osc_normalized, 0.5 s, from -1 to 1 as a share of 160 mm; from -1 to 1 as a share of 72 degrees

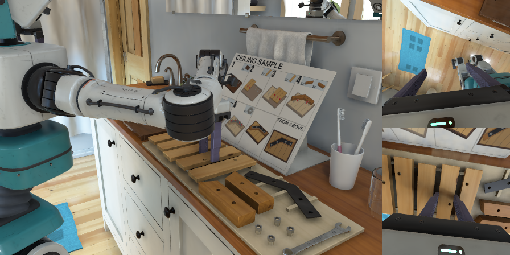R 349 -427 38, 0 0 -100, -44 -90 0, 49. L 290 300 223, 0 0 -100, 0 -100 0, 128. Base. Camera -367 -863 439, 77 53 -36, 57 -82 -1

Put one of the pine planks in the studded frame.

[0.138, 0.284, 0.367, 0.000, 0.000, 0.000, 0.39, 0.000, 0.000, 0.000, 0.000, 0.000, 0.000, -1.00, 0.000, 0.000, 0.000]
